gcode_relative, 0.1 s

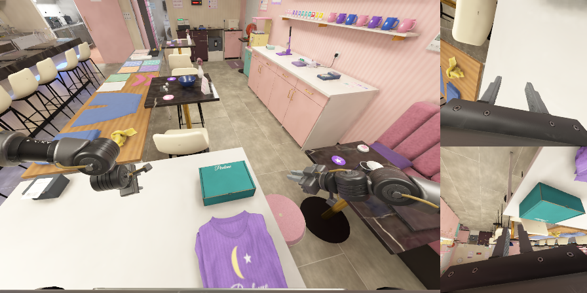R 489 -307 227, 63 40 -67, -67 72 -19, 18. L 472 351 203, 47 14 -87, -82 -28 -49, 50. Base. Head 0 45. Camera 132 -1 756, 71 0 -71, 0 -100 0

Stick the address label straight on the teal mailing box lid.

T2 G91 G1 X-2.8 Y18.4 Z-0.1 A0.5 B-1.0 C0.5 S47.0
